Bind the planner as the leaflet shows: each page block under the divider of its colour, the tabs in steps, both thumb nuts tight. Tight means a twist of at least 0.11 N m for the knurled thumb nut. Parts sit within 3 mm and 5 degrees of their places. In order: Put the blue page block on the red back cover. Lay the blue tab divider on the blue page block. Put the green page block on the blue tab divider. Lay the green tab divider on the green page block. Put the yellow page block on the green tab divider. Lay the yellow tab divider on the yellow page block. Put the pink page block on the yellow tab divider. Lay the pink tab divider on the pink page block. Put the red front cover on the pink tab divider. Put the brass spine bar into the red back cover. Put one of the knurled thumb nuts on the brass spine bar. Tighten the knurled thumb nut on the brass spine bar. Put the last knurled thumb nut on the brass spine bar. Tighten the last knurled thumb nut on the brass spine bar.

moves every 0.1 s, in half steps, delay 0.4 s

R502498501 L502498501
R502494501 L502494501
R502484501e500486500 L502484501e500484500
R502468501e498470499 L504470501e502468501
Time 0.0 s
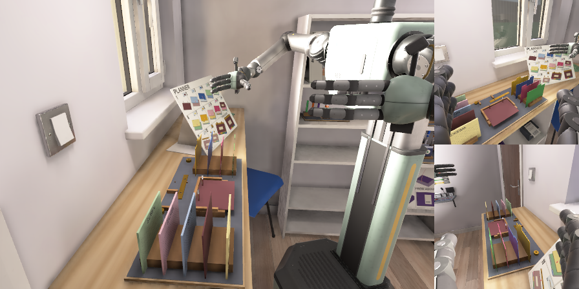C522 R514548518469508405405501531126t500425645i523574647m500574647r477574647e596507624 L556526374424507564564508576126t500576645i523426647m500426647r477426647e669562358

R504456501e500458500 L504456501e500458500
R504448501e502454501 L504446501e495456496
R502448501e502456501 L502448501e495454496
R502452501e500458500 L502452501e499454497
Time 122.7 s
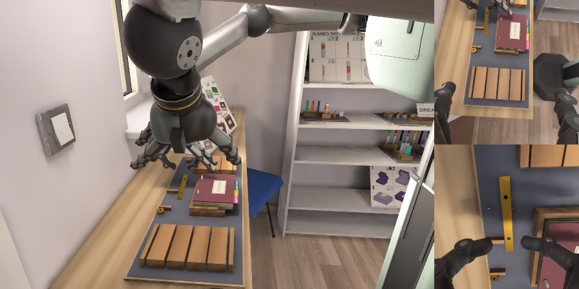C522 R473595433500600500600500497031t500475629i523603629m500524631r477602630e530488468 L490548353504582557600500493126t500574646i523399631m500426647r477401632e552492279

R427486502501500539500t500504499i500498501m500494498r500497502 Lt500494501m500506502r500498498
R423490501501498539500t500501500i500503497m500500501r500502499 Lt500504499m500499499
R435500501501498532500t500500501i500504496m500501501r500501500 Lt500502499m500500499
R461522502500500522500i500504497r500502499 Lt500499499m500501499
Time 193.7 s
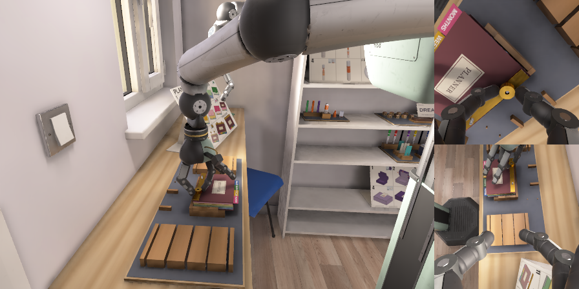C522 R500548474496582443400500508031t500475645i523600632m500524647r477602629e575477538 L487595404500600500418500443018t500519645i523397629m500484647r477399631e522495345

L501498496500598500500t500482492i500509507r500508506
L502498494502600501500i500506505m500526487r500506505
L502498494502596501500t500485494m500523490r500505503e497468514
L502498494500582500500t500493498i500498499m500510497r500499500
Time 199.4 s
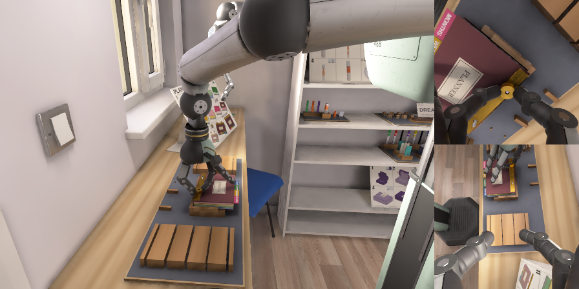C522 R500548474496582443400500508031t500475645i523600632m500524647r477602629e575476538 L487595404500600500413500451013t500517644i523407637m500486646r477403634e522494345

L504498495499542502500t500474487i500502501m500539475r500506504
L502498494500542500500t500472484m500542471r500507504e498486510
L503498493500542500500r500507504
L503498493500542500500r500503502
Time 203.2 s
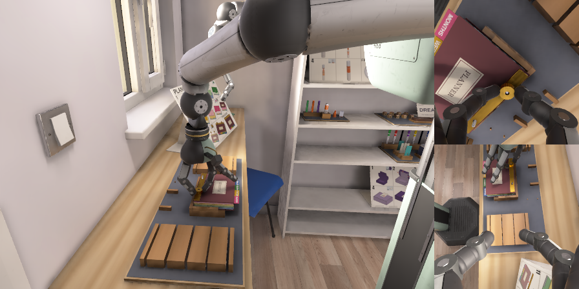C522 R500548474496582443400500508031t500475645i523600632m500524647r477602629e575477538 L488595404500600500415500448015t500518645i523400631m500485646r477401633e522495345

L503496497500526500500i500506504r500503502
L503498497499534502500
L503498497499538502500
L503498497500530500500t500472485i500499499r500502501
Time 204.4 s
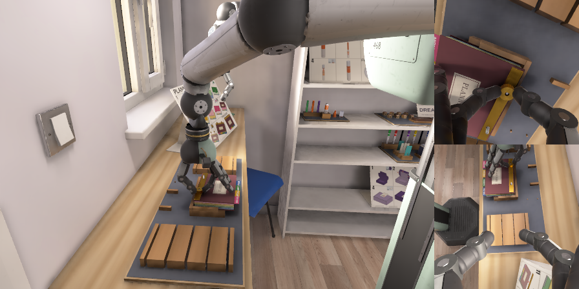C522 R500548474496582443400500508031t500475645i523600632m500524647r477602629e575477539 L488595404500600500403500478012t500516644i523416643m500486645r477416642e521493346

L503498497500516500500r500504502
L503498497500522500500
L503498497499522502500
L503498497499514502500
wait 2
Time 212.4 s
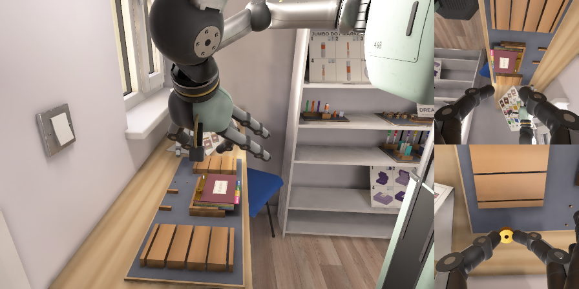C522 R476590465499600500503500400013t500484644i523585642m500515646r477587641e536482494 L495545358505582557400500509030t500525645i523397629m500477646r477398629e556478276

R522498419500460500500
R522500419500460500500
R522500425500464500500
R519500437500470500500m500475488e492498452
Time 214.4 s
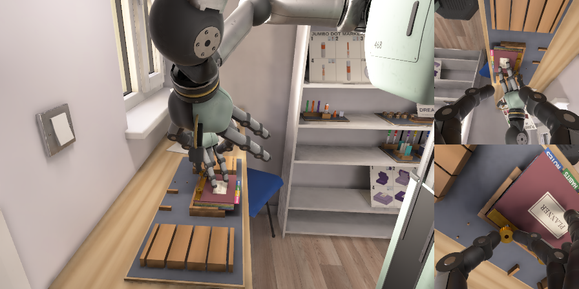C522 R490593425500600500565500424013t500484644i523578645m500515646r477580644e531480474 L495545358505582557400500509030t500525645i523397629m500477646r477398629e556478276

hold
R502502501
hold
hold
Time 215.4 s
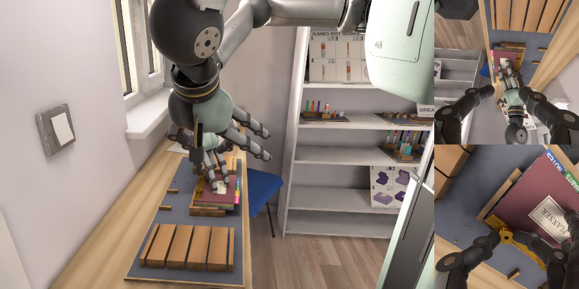C522 R490595425500600500565500424013t500484644i523578645m500514646r477580645e530482474 L495545358505582557400500509030t500525645i523397629m500477646r477398629e555478276

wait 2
Rt500512495m500482492
R504502501500494500500t500504499m500494498
R503504503499490502500t500499500m500501500
R501502503499488502500
R501502503502486501500t500499500m500501500
R502498501502480501500
R503494499500466500500t500497500m500502500
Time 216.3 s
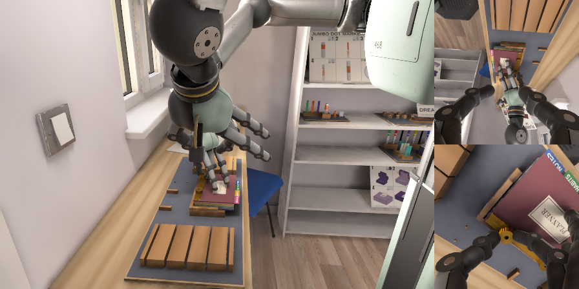C522 R490595425500600500567500425014t500483644i523578645m500515646r477580645e531481474 L495545358505582557400500509030t500525645i523397629m500477646r477398629e556478276

R502496501500434500500e499494491
R504496501500408500500e499496491
R503498503500396500500i500510495m500502500r500509495e499502497
R501498503499394502500t500499500i500514492r500515490e500502496
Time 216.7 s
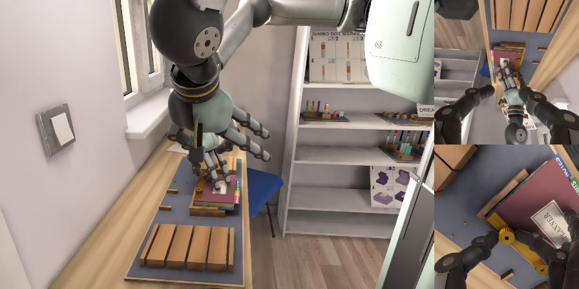C522 R490595425500600500576500436018t500481645i523578645m500517646r477580645e530480473 L495545358505582557400500509030t500525645i523397629m500477646r477398629e556478276

R503500503499394502500t500499500i500518488m500502500r500516489e500508500
R501498503501398503500t500501500i500518487m500499500r500515488
R503498503502418501500t500504500m500496500r500510492e499502491
R502496501500448500500
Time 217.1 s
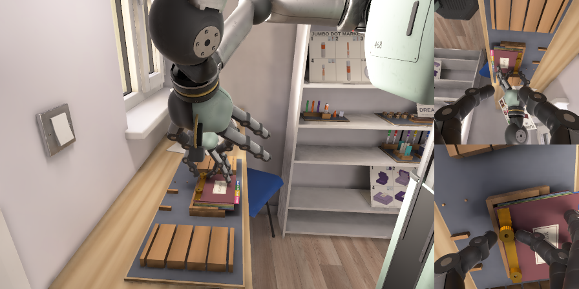C522 R490595425500600500600500499022t500479645i523582643m500519646r477584643e530479472 L495545358505582557400500509030t500525645i523397629m500477646r477398629e556478276

R503500503498496499500t500504500e499514508
R501498503500540500500t500502499m500495498e498526510
R501498503500578500500t500511495i500497503m500482492r500496503
R502500501500600500500t500519491i500494505m500470484r500494505
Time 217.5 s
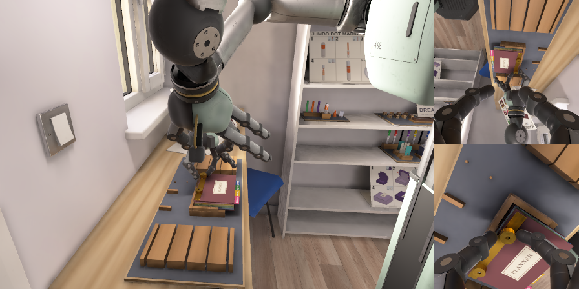C522 R490594425500600501579500561020t500480645i523602630m500518646r477601630e530479472 L495545358505582557400500509030t500525645i523397629m500477646r477398629e556478276

R503498499500608500500t500522489i500493506m500466481r500494505
R503496499500608500500t500522489i500493505m500466481r500494505e501524503
R502496501498608499500t500524488i500494505m500465480r500494505e499516502
R502498501499604502500t500518492i500497503m500475487r500496503
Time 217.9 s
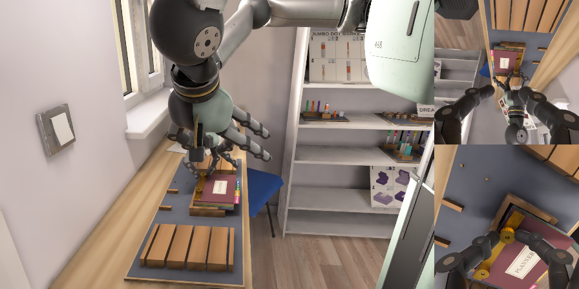C522 R490595425500600500596500528014t500483644i523602630m500516645r477600631e531485475 L495545358505582557400500509030t500525645i523397629m500477646r477398629e555478276

R502498501500586500500t500505498i500502499m500492497r500501499
R503496499498556499500t500499500i500503497m500501500r500504497
R503498499500504500500t500499500
R502498501500458500500t500499500
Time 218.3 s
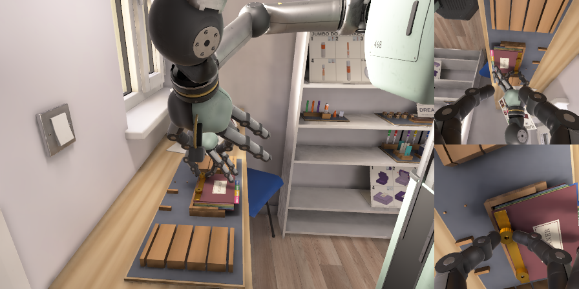C522 R490595425500600500586500449013t500484644i523594636m500514645r477594636e531490477 L495545358505582557400500509030t500525645i523397629m500477646r477398629e556478276

R502498501500422500500i500504497m500500499
R504498501499400502500t500499500m500501500e496470488
R505498504501390503500
R504498506502388501500
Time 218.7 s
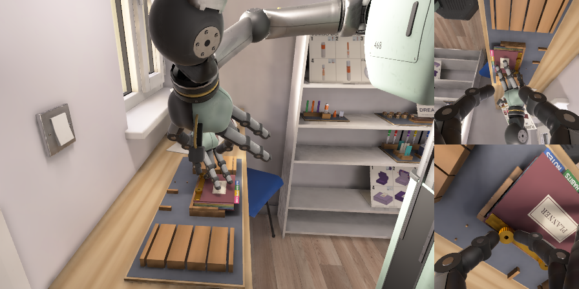C522 R490595425500600500571500430017t500482644i523593637m500516645r477596634e531491477 L495545358505582557400500509030t500525645i523397629m500477646r477398629e556478276

R503500503500390500500
R504498501500394500500t500498501i500505495m500501502r500506495
R503498503500414500500m500498501
R501498503500448500500
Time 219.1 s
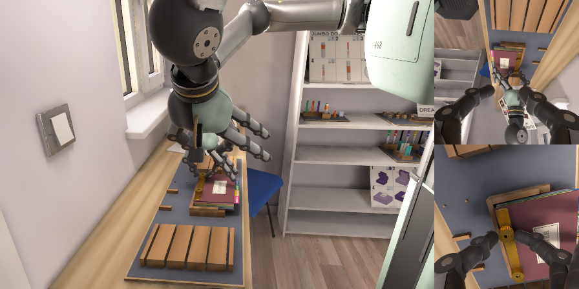C522 R490595425499600500600501497019t500481644i523597634m500517645r477597634e531484475 L495545357505582557400500509030t500525645i523397629m500477646r477398629e556478276

R503498503500496500500t500506498i500504497m500491497r500501499
R502498501499540502500t500519492i500501499m500474487r500497502e499508502
R502498501499580502500t500529486i500498502m500461476r500494505
R502498501498602499500i500493505m500462476r500494505
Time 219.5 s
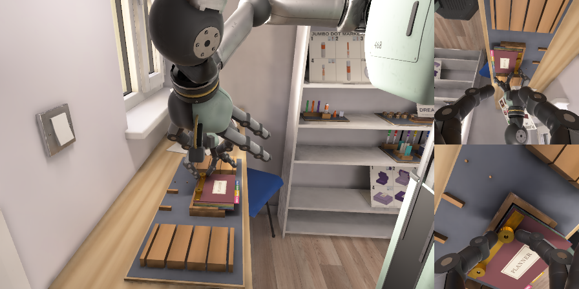C522 R490595425500600500579500562020t500479645i523598633m500517647r477602630e530480472 L495545358505582557400500509030t500525645i523397629m500477646r477398629e556478276

R502498501498610499500t500525488m500463478r500494505
R502496501500610500500t500523489i500494505m500466480r500494505
R502496501500610500500t500522490i500493504m500468482r500493505
R502496501500606500500t500515494i500496503m500477489r500496503e500526500
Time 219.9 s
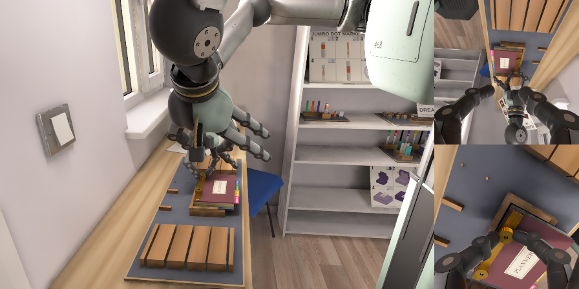C522 R490595425499600500596500529013t500483644i523598633m500514645r477598633e531484475 L495545358505582557400500509030t500525645i523397629m500477646r477398629e555478276

R502498501500584500500t500505499i500501499m500493498r500501499
R502498501500554500500t500499500i500505497m500499500r500504497
R502498501498504499500m500501500r500504497
R504498501500458500500t500500499
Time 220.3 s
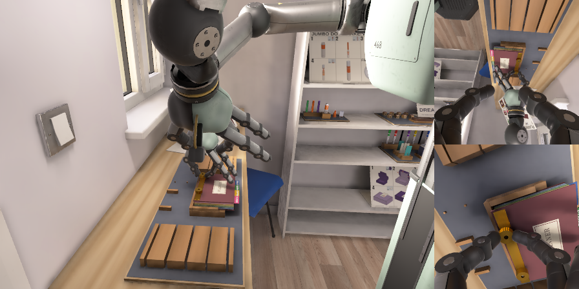C522 R490595425500600500586500448013t500483644i523590639m500514645r477591638e531490477 L495545358505582557400500509030t500525645i523397629m500477646r477398629e556478276

R504498501499422502500t500500499m500500499
R504498501499400502500t500498499m500502499
R505500504502392501500e496470482
R503498503502390501500
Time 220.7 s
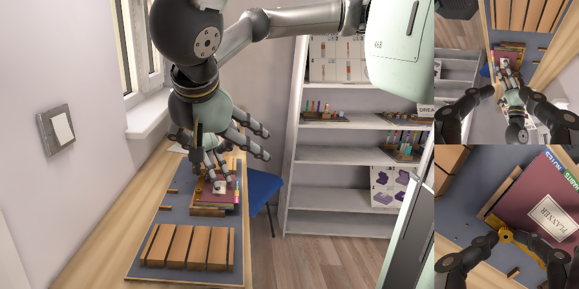C522 R490595425500600500571500430017t500481644i523594637m500516646r477594636e531491477 L495545358505582557400500509030t500525645i523397629m500477646r477398629e556478276

R503498503500390500500
R503500503500396500500t500499501i500509493m500501501r500508493
R503498503500414500500t500502501m500498501
R503498503500448500500
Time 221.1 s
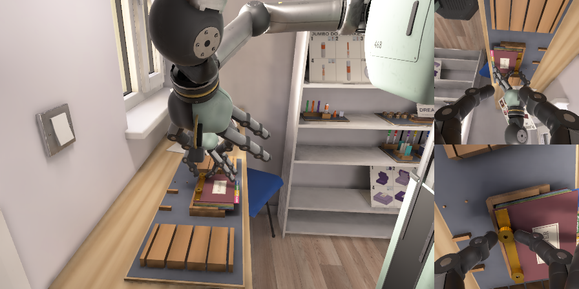C522 R490595425500600501600500497020t500479643i523594636m500517645r477595636e531484475 L495545358505582557400500509030t500525645i523397629m500477646r477398629e556478276

R503498503499496502500t500503501m500497501
R502498501499540502500t500503501m500497501e499506502
R502498501498578499500t500499500m500499500
R502498501498600499500t500510496i500497502m500483493r500497503
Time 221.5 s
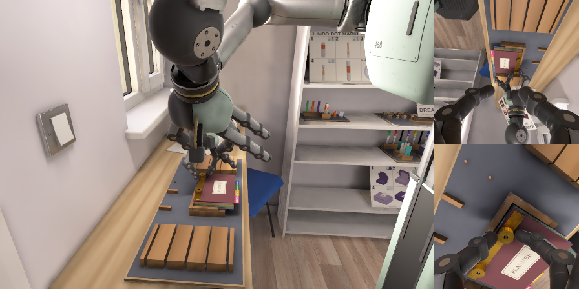C522 R490595425500600500579500562020t500479644i523601631m500518646r477601631e530480472 L495545358505582557400500509030t500525645i523397629m500477646r477398629e556478276

R503500503500610500500t500519491i500494505m500470483r500494505
R501498503500608500500t500520491i500494505m500470484
R501498503500610500500i500494505m500473486r500494505
R501496503500604500500t500513495i500497502m500481492
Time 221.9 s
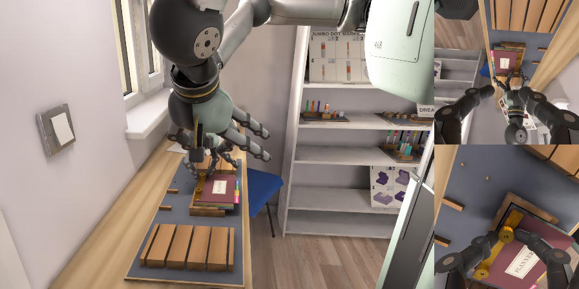C522 R490595425500600500596500528018t500481645i523602629m500516647r477602629e531484475 L495545358505582557400500509030t500525645i523397629m500477646r477398629e556478276

R503496503498584499500t500504499i500501499m500495498r500501499e501518503
R504498501498560499500t500499500i500504497m500501500r500503497
R504498501500530500500
Rt500499500m500501500
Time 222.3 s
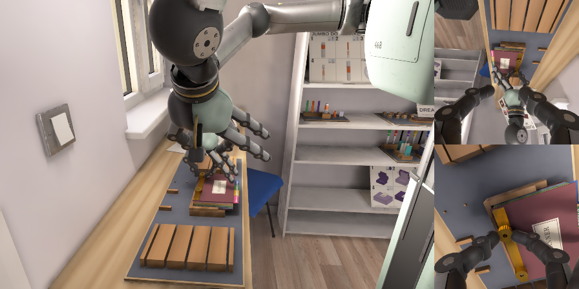C522 R489595425499600500586501448012t500482644i523596635m500513645r477596634e531491477 L495545357505582557400500509030t500525645i523397629m500477646r477398629e556478276

Rt500499500
Rt500498500m500502500
Rt500498499
R503498503500492500500t500498499
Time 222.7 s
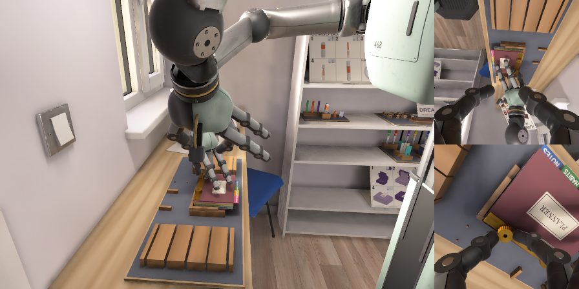C522 R489595425499600500561500421017t500480644i523599632m500515646r477598633e531492478 L495545358505582557400500509030t500525645i523397629m500477646r477398629e556478276

R503498503500470500500
R502498501500444500500t500499500i500501499m500502500r500502499
R501498503500416500500t500500501i500502498m500503500r500503498
R503498503499398502500i500503497
R503498503499392502500t500500501r500501499
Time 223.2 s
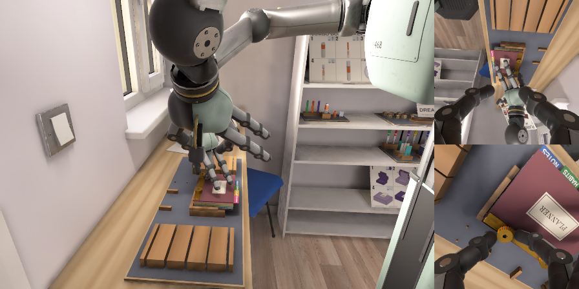C522 R490595425500600500565500424021t500478644i523599632m500517646r477599632e531492478 L495545358505582557400500509030t500525645i523397629m500477646r477398629e556478276

R503498503500390500500m500502500r500501499e495464479
R503498503502390501500i500501499
R503498503501398503500t500502500m500498500
R503498503500420500500t500505500m500496500
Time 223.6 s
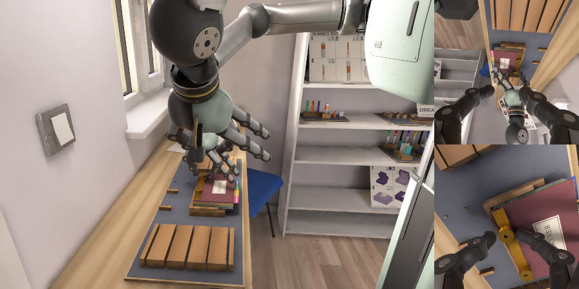C522 R490595425500600500598500480024t500478645i523601630m500520646r477601630e531487476 L495545357505582557400500509030t500525645i523397629m500477646r477398629e556478276

R503498503500454500500
R502498501500504500500t500505500m500496500
R502498501500550500500t500502500m500498500
R502498501498584499500t500510496i500497503m500484494r500497503
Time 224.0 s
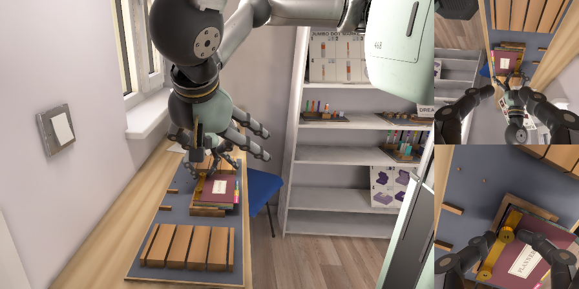C522 R489595426499600500584500554024t500478645i523602629m500520646r477602629e530480472 L495545357505582557400500509030t500525645i523397629m500477646r477398629e556478276

R501498503498602499500t500519491i500495504m500471485r500494505
R501498503500608500500t500521490i500494505m500468483
R502498501500608500500i500494505m500471485r500494505
R502498501500612500500t500519492i500494505m500472486r500494505e504528506
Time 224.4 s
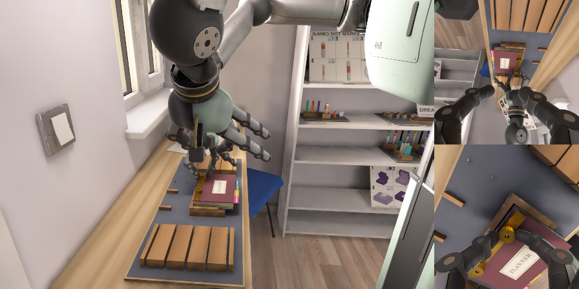C522 R489595425500600500590500543017t500482645i523602629m500517646r477602629e530482474 L495545358505582557400500509030t500525645i523397629m500477646r477398629e556478276

R502498501500602500500t500512496i500497502m500483493r500497502
R504498501500582500500t500502499i500502498m500497499r500501499
R504498501500544500500t500499500m500501500r500504497
R504498501500496500500i500504497
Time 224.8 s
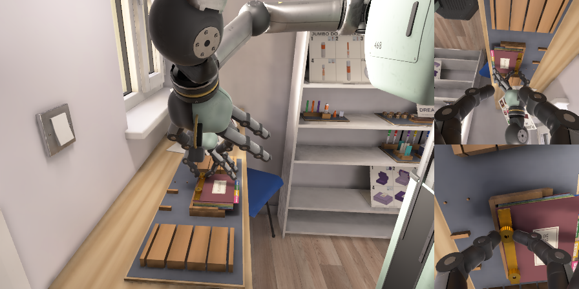C522 R489595425500600500593500464013t500484644i523596634m500515645r477596635e531489477 L495545358505582557400500509030t500525645i523397629m500477646r477398629e556478276

R504498501500450500500t500499500
R504498501500416500500m500501500r500503497
R504498501499396502500t500498500m500502500e494470487
R504500501499390502500t500498499m500502499
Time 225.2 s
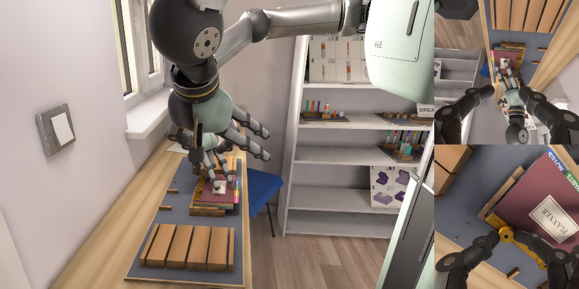C522 R489595425500600500566501425016t500482645i523596634m500516646r477594637e531492478 L495545358505582557400500509030t500525645i523397629m500477646r477398629e556478276

R503498503500388500500t500498499m500501500r500504497
R503498503500392500500m500501500r500504497
R503498503500400500500t500502501i500505496m500499501r500508493
R503498503499422502500m500497501
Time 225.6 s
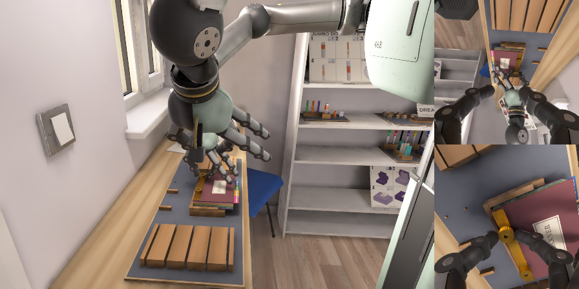C522 R490595425500600500598500481019t500480645i523598633m500518646r477595636e531486476 L495545358505582557400500509030t500525645i523397629m500477646r477398629e556478276

R501498503499454502500t500503501
R503498503500504500500t500501500i500501499m500498500
R502498501500550500500t500510496i500498502m500485494r500502498e500510496
R502498501500584500500t500519492i500494505m500472486r500499501
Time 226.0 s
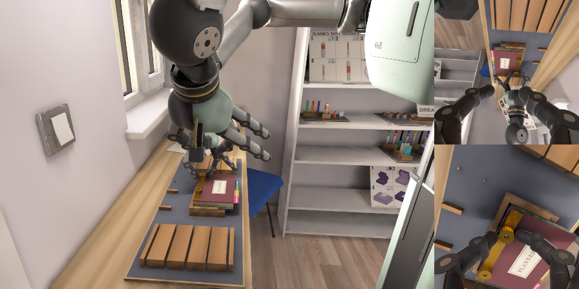C522 R489595425500600500584500554021t500480644i523600631m500518646r477599633e530481473 L495545358505582557400500509030t500525645i523397629m500477646r477398629e556478276

R502498501500604500500t500521490i500494505m500469483r500496504
R502498501498608499500t500520491i500494505m500471485r500494505
R502498501498610499500t500518492i500494505m500473487r500494505
R502496501500610500500t500517493i500494505m500474488r500494504
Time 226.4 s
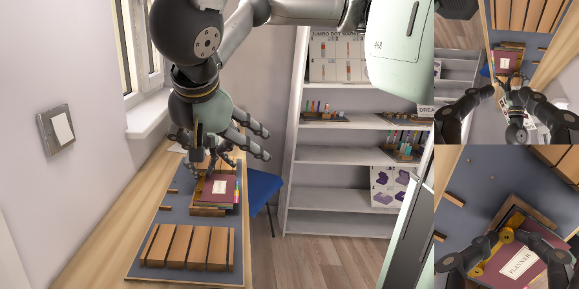C522 R489595425500600500590500543015t500482644i523602630m500515646r477599633e530482474 L495545358505582557400500509030t500525645i523397629m500477646r477398629e556478276

R502496501500600500500t500511496i500497502m500484493r500497502
R504498501500580500500t500502499i500502498m500497499r500503498
R504498501500546500500t500499500i500505496m500500499r500507495
R504498501500496500500m500501500r500505497e498496493
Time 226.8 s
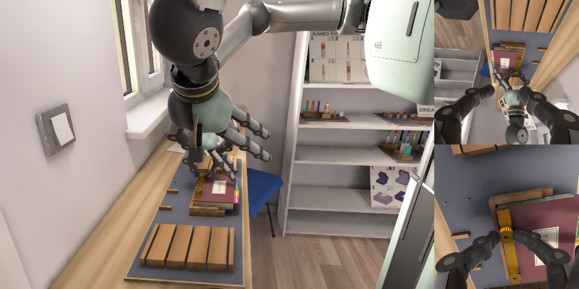C522 R489595425500600500593500463013t500483644i523595636m500514646r477593637e531490477 L495545358505582557400500509030t500525645i523397629m500477646r477398629e556478276

R504498501500450500500t500499500r500504497e496482488
R504498501500416500500m500501500
R504498501500396500500t500497500m500502500
R503498503499390502500
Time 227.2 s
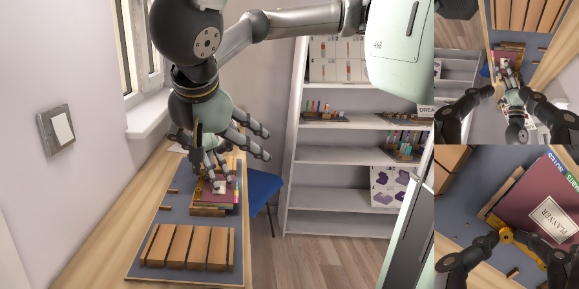C522 R489595425500600500566500425017t500482645i523595635m500516646r477592638e531492478 L495545358505582557400500509030t500525645i523397629m500477646r477398629e556478276

R503498503499390502500t500498499
R503498503502392501500t500499500i500502499m500502500r500502498e495468479
R503498503502400501500t500502500i500506495m500498500r500508493
R501498503500420500500t500503501m500496501
